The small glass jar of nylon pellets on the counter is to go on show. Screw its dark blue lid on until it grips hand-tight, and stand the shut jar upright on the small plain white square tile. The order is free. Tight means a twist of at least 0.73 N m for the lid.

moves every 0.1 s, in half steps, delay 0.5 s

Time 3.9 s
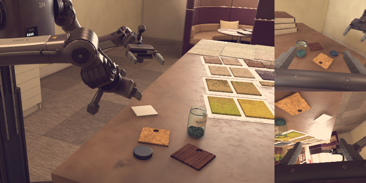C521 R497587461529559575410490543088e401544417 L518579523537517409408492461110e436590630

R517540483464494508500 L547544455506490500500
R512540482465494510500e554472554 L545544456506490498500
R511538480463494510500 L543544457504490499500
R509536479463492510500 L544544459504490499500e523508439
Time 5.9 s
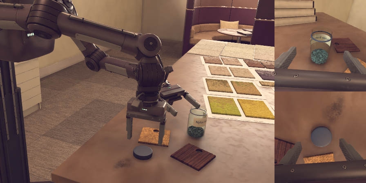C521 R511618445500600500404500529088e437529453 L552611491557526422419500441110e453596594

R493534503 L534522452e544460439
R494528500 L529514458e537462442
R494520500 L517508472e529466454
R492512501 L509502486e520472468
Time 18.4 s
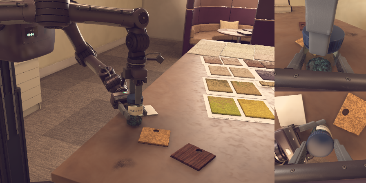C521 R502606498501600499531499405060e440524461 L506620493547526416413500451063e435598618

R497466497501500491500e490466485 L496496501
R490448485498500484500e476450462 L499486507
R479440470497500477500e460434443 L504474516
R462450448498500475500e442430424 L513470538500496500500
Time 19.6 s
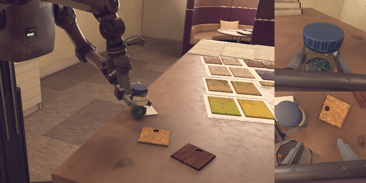C521 R490591482528596497528489404079e417505433 L512614507554526420417500444063e433592629

L500516506500498500525
hold
hold
R496498500 L498498501
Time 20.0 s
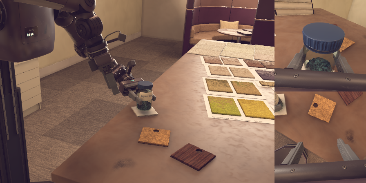C521 R483587473538592496526486405079e406506424 L517615518560526425422500437063e431590633

hold
hold
hold
hold
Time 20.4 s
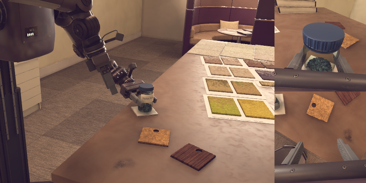C521 R483587472539592496526485405079e405506424 L518618520561526425423500437063e430590633

L496498501
L487494512
L477490524
L463482543
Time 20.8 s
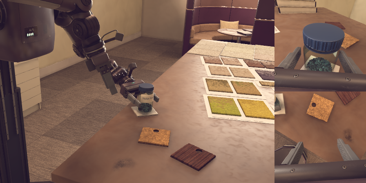C521 R483587472539592496526485405079e405506424 L518618520561526425423500437088e430590633

L453476555
L453468555
L458466547
L470472532
L481480518
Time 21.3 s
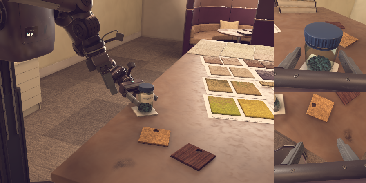C521 R483587472538592496526485405079e405506424 L515617524561526425423500436088e427586639

L490488508
hold
hold
hold
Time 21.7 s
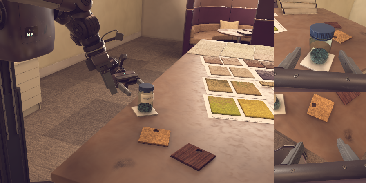C521 R483587472539592496526485405079e405506424 L505610535561526425423500437088e423573650

hold
hold
hold
hold
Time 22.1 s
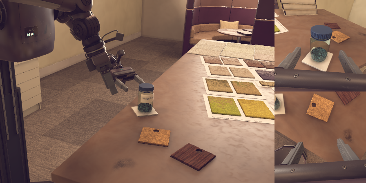C521 R483587472538592496526485405079e405506424 L504609537561526425423500437088e423571652

hold
hold
hold
hold
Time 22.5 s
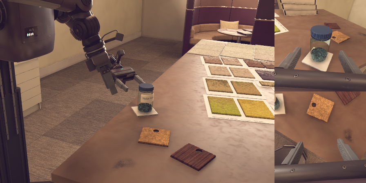C521 R483587472539592496526485405079e405506424 L504608537561526425423500437088e423571651

hold
hold
hold
hold
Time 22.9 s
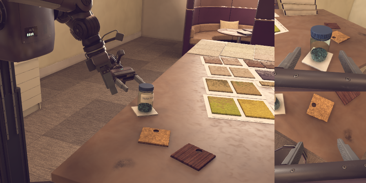C521 R483587472539592496526485405079e405506424 L504609537561526425423500437088e423571651

done
